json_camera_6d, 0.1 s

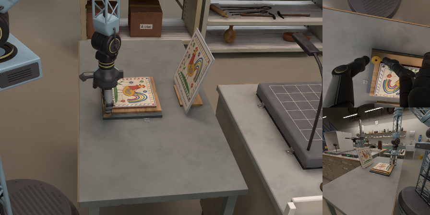R -220 -13 1623, -7 81 58, -26 -58 77, 35, tips 0 -31 176, 30 125 157, 0 28 178, -30 125 157. Base. Camera 1013, 7 -81 -58
{"arm": {"position": [-0.220, -0.013, 1.623], "rotation": [-0.963, 0.096, -0.252, -0.260, -0.577, 0.774], "gripper": 0.035, "thumb": [0.000, -0.031, 0.176], "index": [0.030, 0.125, 0.157], "middle": [0.000, 0.028, 0.178], "ring": [-0.030, 0.125, 0.157]}, "base": [0.000, 0.000, 0.000]}

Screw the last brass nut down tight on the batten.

{"arm": {"position": [-0.219, -0.013, 1.623], "rotation": [-0.728, 0.356, -0.586, -0.682, -0.465, 0.564], "gripper": 0.036, "thumb": [0.000, -0.031, 0.176], "index": [0.030, 0.125, 0.157], "middle": [0.000, 0.029, 0.178], "ring": [-0.030, 0.125, 0.156]}, "base": [0.000, 0.000, 0.000]}
